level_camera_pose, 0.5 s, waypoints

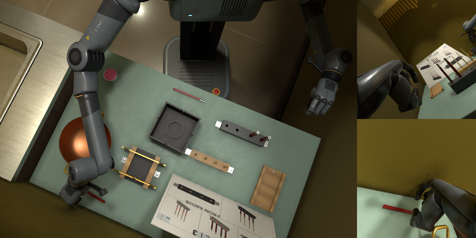R -352 1094 -102, 4 100 -2, -74 2 -67, 10, tips 17 28 107, 26 65 109, 6 44 75, -13 40 67. L 468 1027 187, -32 65 -69, 27 76 59, 4, tips 17 -31 107, 25 -60 109, 6 -44 75, -13 -41 67. Base. Camera 1159, 0 99 16, 100 0 0
R412774225504600498426502433010t500500500i500500500m500500500r500500500 L617757297468565431527576559004t500500500i500500500m500500500r500500500 B500500500

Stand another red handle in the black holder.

R412791224505600497427501432010r500500499 Lr500500499
